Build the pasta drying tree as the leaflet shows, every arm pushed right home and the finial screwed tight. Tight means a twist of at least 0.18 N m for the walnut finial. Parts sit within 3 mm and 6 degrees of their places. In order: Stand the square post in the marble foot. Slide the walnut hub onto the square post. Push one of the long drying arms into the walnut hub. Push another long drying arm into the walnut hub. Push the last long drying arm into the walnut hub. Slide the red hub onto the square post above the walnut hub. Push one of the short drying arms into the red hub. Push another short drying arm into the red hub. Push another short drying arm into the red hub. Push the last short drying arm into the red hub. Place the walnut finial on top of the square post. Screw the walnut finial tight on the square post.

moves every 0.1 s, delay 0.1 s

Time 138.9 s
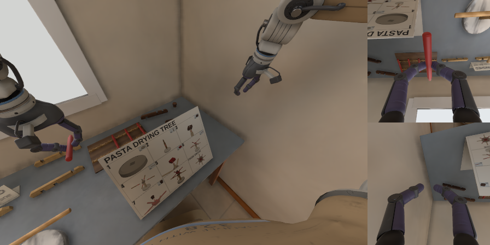C546 R563571361501595531407513464020t500482646i500518647e597501299 L421573293494599509422501437006t500512645i500489646e393492244

R513498519505525509500 L522496471494500496500
R507498511504515506500 L514499481496500497500
R502498504502507502500 L506499491
R500498500501502500500 L502499495
L500499498
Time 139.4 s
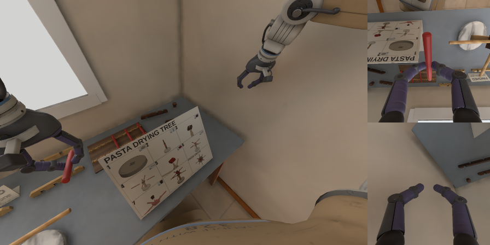C546 R569571371502593537400500505020t500482646i500518647e598504301 L430571281500600501422501437006t500512645i500489646e392490241

hold
hold
hold
L499500498
R500498499
hold
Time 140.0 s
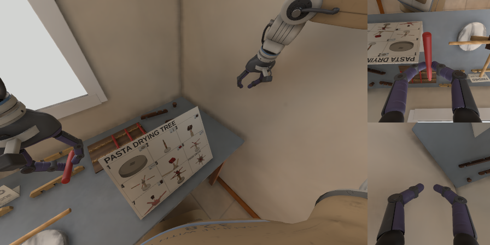C546 R569571371502593537400500505020t500482646i500518647e598504301 L431571281500600500422501437006t500512645i500489646e392490241

hold
hold
B500501502
B500504510
B499509521
B498515533
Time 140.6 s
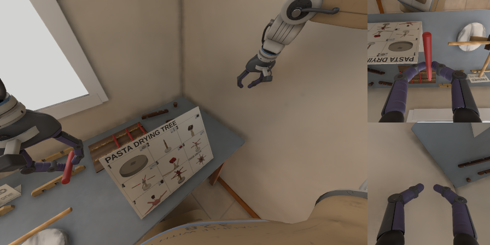C546 R569571371502593537400500505020t500482646i500518647e598504301 L430571280500600500422500437006t500512645i500489646e391490241

L497499498 B498521545
B497525555
B496529564
B495532571
B495534575
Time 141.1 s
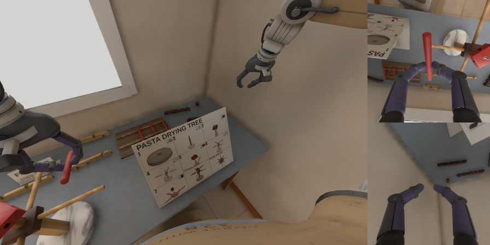C546 R569571371502593537400500505020t500482646i500518647e598504300 L430571280500600500422501437006t500512645i500489646e391491240

B495536579
B494535579
B494536579
B495534575
B496531569
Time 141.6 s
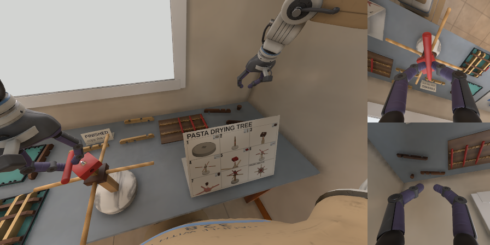C546 R570571371502593537400500505020t500482646i500518647e594504302 L431571280500600500422501437006t500512645i500489646e389490236

B496528562
B496524553
B497520543
B498515532
B499509520
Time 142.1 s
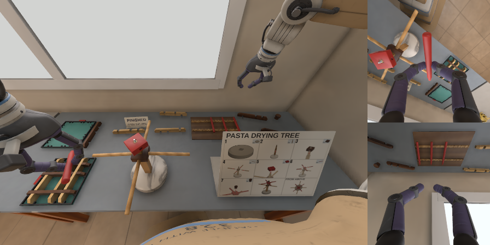C546 R570571371502593537400501505020t500482646i500518647e599504301 L431571281501600501422501437006t500512645i500489646e392490241

hold
hold
hold
hold
hold
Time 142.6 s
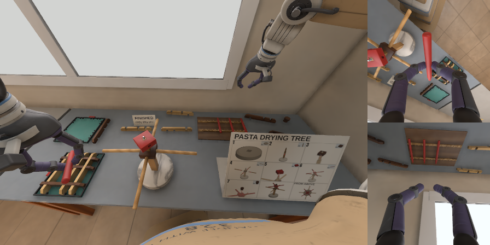C546 R570571371502593537400500505020t500482646i500518647e598504301 L430571281500600500422501437006t500512645i500489646e391490241

R499499498
R500507500
R502517502
R504532504
R505546506
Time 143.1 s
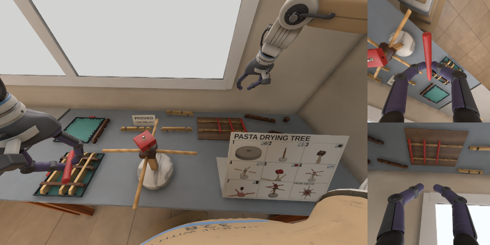C546 R570575372502593537400500505020t500482646i500518647e599506302 L431571281500600501422501437006t500512645i500489646e392490241

R506553507
R507555508e505539514
R507558508e505547514
R508559508
R508557508
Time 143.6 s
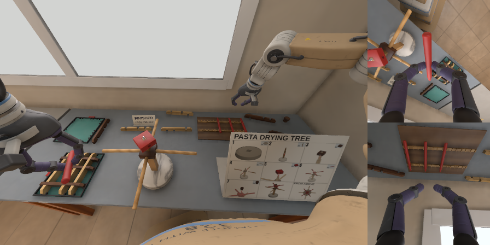C546 R573603377502593537400501505020t500482646i500518647e602524308 L431571281500600501422501437006t500512645i500489646e392490241

R507556508
R506554507
R506551507
R504538506
R502524503
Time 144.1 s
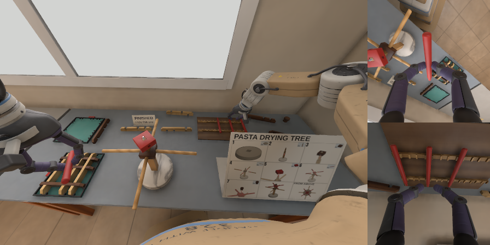C546 R578634381502593537400501505020t500482646i500518647e598541313 L430571281500600501422501437006t500512645i500489646e392490241

R501511501
hold
hold
hold
R499498498
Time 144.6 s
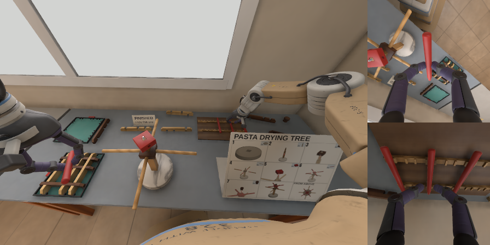C546 R578641383502593537400500505020t500482646i500518647e596546313 L431571281500600501422501437006t500512645i500489646e392490241

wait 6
R498498499
hold
hold
hold
R500501498
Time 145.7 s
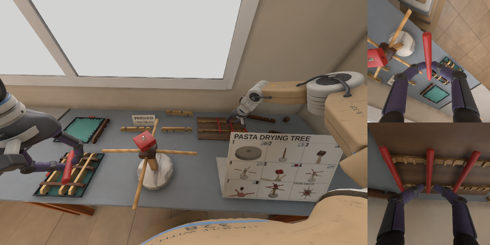C546 R578641383502593537400500505020t500482646i500518647e596546313 L431571281500600501422501437006t500512645i500489646e392490241

R499504498500500501500
R498509499
R499512499
R499512498
R499507499
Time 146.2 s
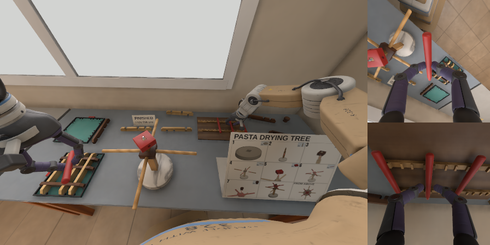C546 R578646382501593537400499505020t500482646i500518647e595549314 L431571281500600501422501437006t500512645i500489646e392490241

R499503499
hold
R500498498
hold
Rt500506500i500495500
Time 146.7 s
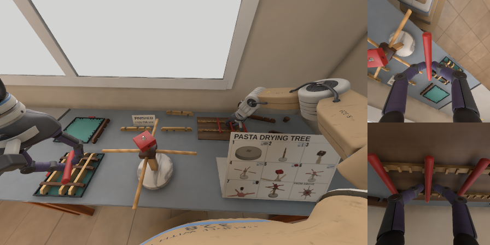C546 R578648382501593537400499505020t500482646i500518647e594551314 L431571281500600501422501437006t500512645i500489646e392490241

hold
Rt500506500i500495500
Rt500501500i500495500
Ri500495500
Rt500508497i500490496
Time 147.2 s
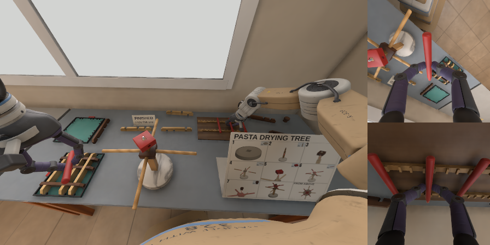C546 R578648383501593537400499505010t500486647i500513647e594551314 L431571281500600501422501437006t500512645i500489646e392490241

Rt500516492i500481490
Rt500522489i500474485
R500496499 L500499499500501500500
R499489498e498492502 L501501500501505499500
R498479497500499499500i500474486e501485501 L503504501502511498500
